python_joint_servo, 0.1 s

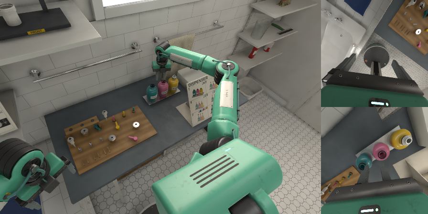R joints 113 74 -121 74 -82 83 -135, 563 -662 190, 0 0 -100, -73 -68 0, 33. L joints 111 38 -85 116 -67 99 -99, 454 121 371, 0 0 -100, 0 -100 0, 110. Torso joints 599. Base. Camera 149 98 957, 29 -56 -78, -84 -54 8
right.servo_j([1.981, 1.285, -2.118, 1.293, -1.423, 1.457, -2.356])
right.gripper.move(0.033)
left.servo_j([1.937, 0.663, -1.476, 2.033, -1.166, 1.721, -1.727])
left.gripper.move(0.110)
torso.move(0.599)
base.move(0.000, 0.000, 0.000)

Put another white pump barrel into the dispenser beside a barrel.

right.servo_j([1.975, 1.226, -2.128, 1.358, -1.400, 1.429, -2.293])
